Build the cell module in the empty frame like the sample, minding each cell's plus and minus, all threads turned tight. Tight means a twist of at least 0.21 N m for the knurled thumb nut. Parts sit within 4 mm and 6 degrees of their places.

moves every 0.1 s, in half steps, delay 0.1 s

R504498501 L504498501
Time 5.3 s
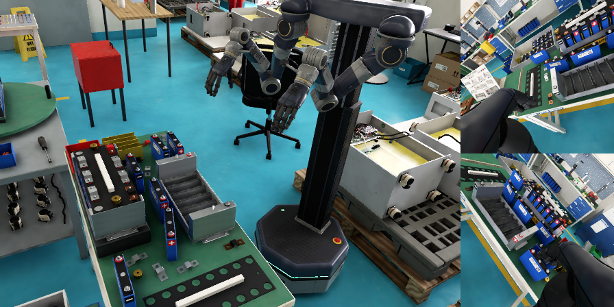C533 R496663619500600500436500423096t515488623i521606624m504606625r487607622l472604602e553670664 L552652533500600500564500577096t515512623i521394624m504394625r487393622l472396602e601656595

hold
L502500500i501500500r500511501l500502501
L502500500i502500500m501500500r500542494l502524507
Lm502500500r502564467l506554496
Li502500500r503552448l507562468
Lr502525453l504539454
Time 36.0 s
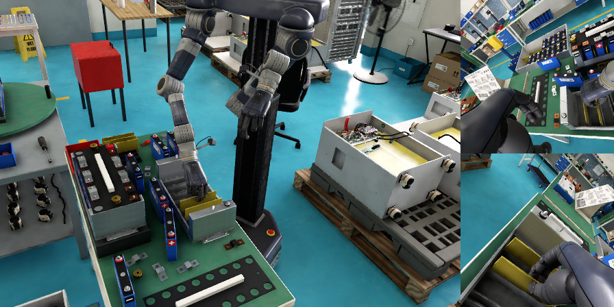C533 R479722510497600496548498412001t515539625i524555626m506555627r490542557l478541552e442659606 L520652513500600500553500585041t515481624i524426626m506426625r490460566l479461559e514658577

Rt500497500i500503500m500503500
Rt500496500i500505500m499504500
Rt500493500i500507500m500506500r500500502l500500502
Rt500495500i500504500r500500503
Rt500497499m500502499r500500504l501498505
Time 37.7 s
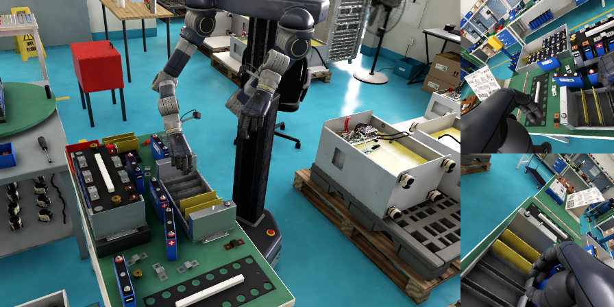C533 R462702526498600496547498412013t515533624i524561626m506561625r490541566l479539560e434662625 L520652513500600500553500585041t515481624i524426626m506426625r490460566l479461559e514658577

R423502576504498499500
R423502576
R421502577e513508555
R421502577502500500500e510504551
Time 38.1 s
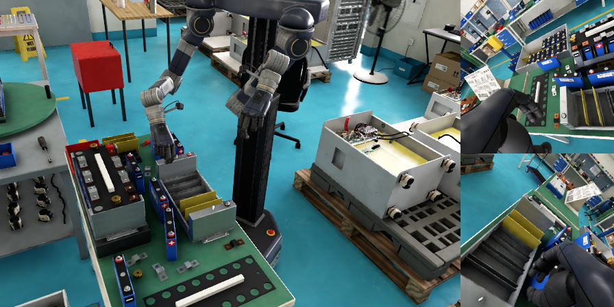C533 R444703543498600497548498412013t515533624i524561626m506561625r490541566l479539560e437666641 L520652513500600500553500585041t515481624i524426626m506426625r490460566l479461559e514658577

R423502576
R423502576
R423502576504500499500
R423502576
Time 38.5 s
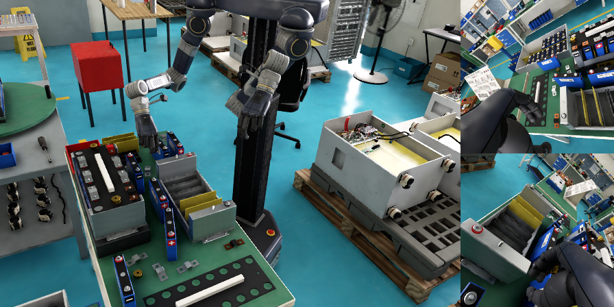C533 R424703561499600498548498412013t515533624i524561626m506561625r490541566l479539560e441667653 L519652513500600500553500585041t515481624i524426626m506426625r490460566l479461559e514658577

R423500576e484488532
R421500577
R423500576502500500500
R423502574
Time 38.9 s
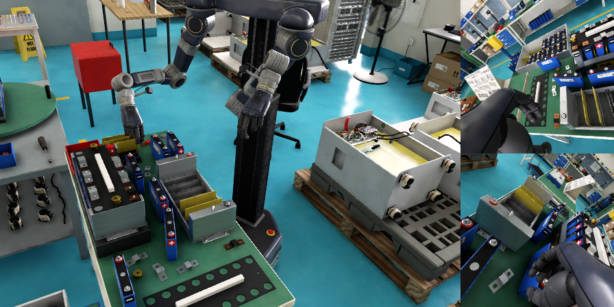C533 R409703576499600499548499412013t515533624i524561626m506561625r490541566l479539560e439665658 L519652513500600500553500585041t515481624i524426626m506426625r490460566l479461559e514658577

R425508572502500500500
R428522571
R446536556e476480513
R471546530
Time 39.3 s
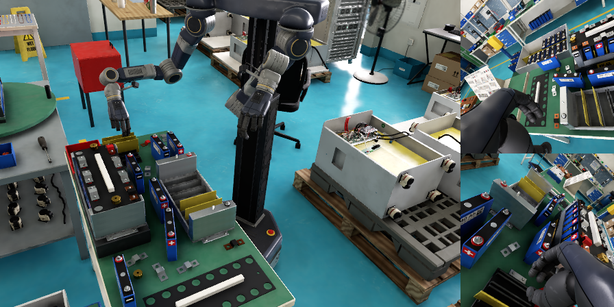C533 R390707594500600499548500412013t515533624i524561626m506561625r490541566l479539560e433660663 L519652513500600500553500585041t515481624i524426626m506426625r490460566l479461559e514658577

R490538512
R500516502
R504502499
hold
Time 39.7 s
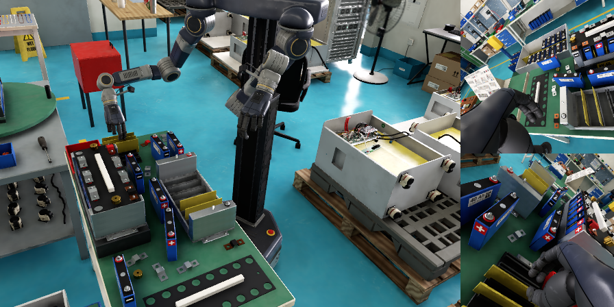C533 R387714596500600500548500412013t515533624i524561626m506561625r490541566l479539560e433660663 L519652513500600500553500585041t515481624i524426626m506426625r490460566l479461559e514658577

hold
R502498502
hold
R504496499
hold
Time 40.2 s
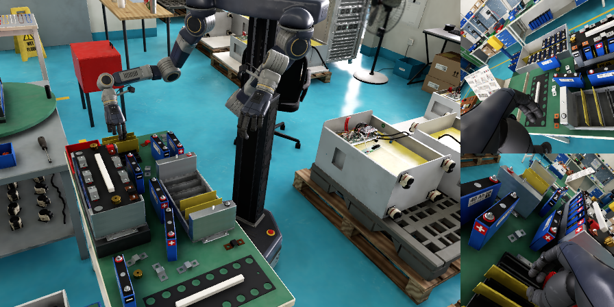C533 R387713596500600500548500412013t515533624i524561626m506561625r490541566l479539560e433660663 L519652513500600500553500585041t515481624i524426626m506426625r490460566l479461559e514658577

hold
hold
R502522502
R502544502502500498500
R502544502
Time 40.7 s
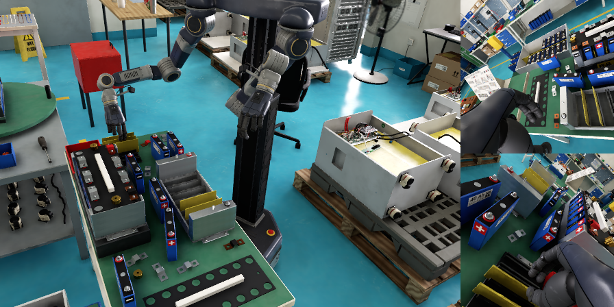C533 R387717596500600500548500412013t515533624i524561626m506561625r490541566l479539560e433661661 L519652513500600500553500585041t515481624i524426626m506426625r490460566l479461559e514658577

R502534502
R504520501
hold
hold
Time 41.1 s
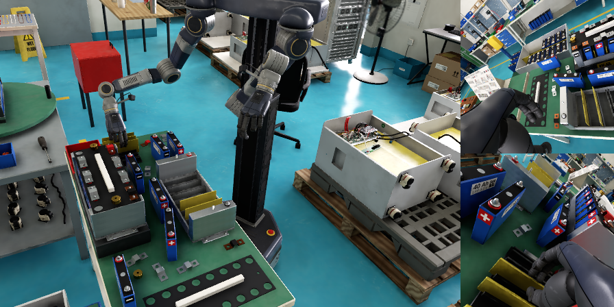C533 R388724596501600501548500412013t515533624i524561626m506561625r490541566l479539560e433661660 L519652513500600500553500585041t515481624i524426626m506426625r490460566l479461559e514658577

hold
Rt500504500i500495500m500496500
Ri500494500m500495500
Rt500505500i500494500m500495500
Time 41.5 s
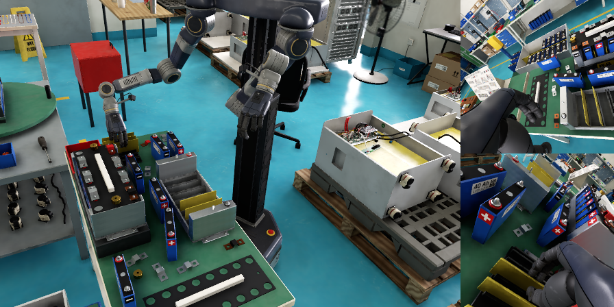C533 R388724597501600501548500412007t515536624i524558626m506558626r490541566l479539560e433661660 L519652513500600500553500585041t515481624i524426626m506426625r490460566l479461559e514658577

Rt500504500i500493500m500495500
Rt500504500m500495500
Rt500504500i500495499m500495500
Rt500504498i499496498m500499498
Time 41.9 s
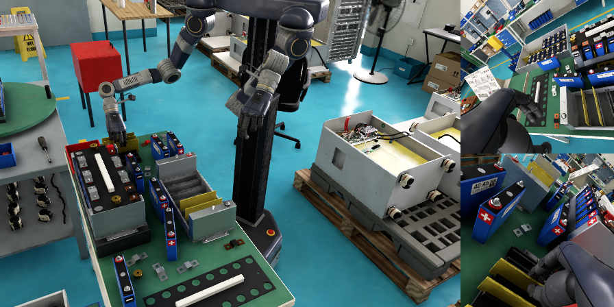C533 R388723597501600501548500412000t515538625i524553626m506553626r490541566l479539560e433661660 L519652513500600500553500585041t515481624i524426626m506426625r490460566l479461559e514658577

Rt501508497i498496498m500498498r500500497l500500497
hold
R502496500t501509498i499495499m500496499r500500497
R502492500r500500497l501501498
